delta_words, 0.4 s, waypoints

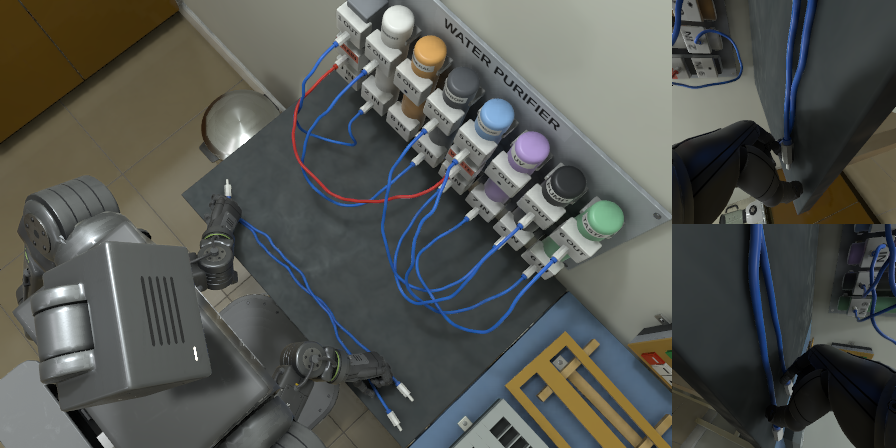R 88 1275 0, 42 67 -61, 82 0 57, 18, tips 13 18 104, 13 61 105, 6 37 63, -8 34 56, -18 33 50. L -264 1274 372, -58 67 47, -63 -1 -77, 18, tips 13 -18 104, 13 -61 105, 5 -37 63, -8 -34 55, -18 -33 50. Base. Camera 1286, 0 97 26, 100 0 0

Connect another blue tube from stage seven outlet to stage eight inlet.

R right 2 up 16 near 4 ccw 1 open 1t500500500i500500500m500500500r500500499l500500500 L right 18 down 2 away 4 tipright 1 open 1t500500500i500500500m500501500r500500500l500500499 B500500500
